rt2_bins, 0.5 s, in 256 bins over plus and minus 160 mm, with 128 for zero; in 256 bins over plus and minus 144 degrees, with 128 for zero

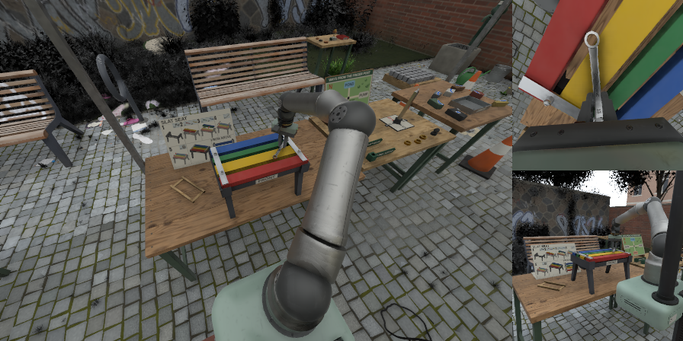R 607 -262 268, 0 -1 -100, 75 66 0, 13. Camera 5 121 862, 62 -25 -75, -37 -93 0

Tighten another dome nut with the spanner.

0 142 121 128 128 128 126 255
